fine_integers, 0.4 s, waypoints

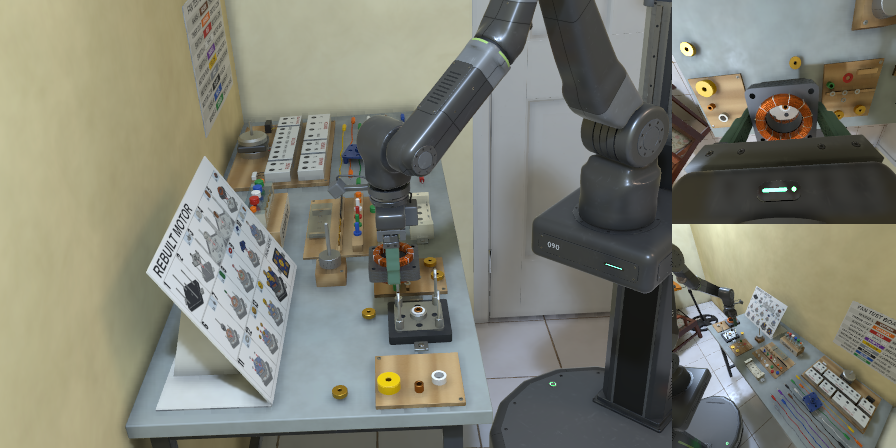R 540 -164 135, 0 0 -100, -74 -68 0, 86. Base. Camera 1355 616 826, -58 -66 -47, -71 70 -9
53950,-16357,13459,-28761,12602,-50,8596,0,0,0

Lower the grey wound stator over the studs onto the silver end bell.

51513,-13570,13452,-28854,12419,-47,7460,-21,-7,0
